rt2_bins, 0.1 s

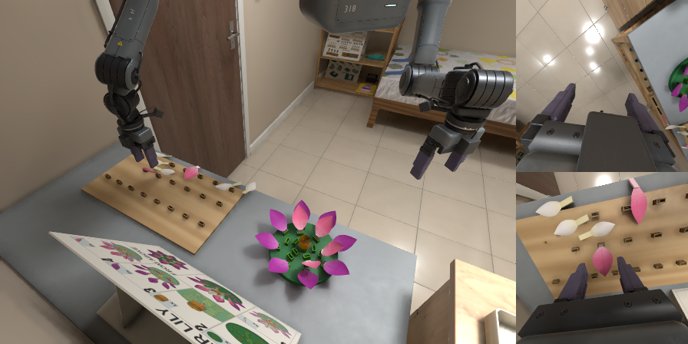R 138 -742 903, 0 0 -100, 70 71 0, 54. L 500 -4 991, 0 0 -100, 0 -100 0, 94. Base. Camera 847 -549 1421, -72 18 -67, 26 97 -2

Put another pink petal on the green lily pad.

0 128 128 122 127 128 128 115 128 128 128 128 128 128 0 128 128 128
